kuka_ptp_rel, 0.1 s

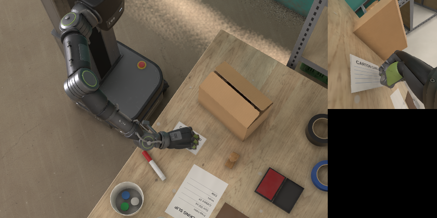R joints 116 48 21 75 -134 34 46, 611 -218 26, 42 20 -88, 55 72 42, 0, tips 23 46 76, 21 53 110, 6 50 70, -12 46 64, -27 44 58. Torso joints 782. Camera 901 -708 2008, -21 25 -94, 83 56 -4

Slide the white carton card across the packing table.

PTP_REL {A1 -0.41, A2 -0.07, A3 0.18, A4 -0.27, A5 0.15, A6 0.08, A7 -0.18}
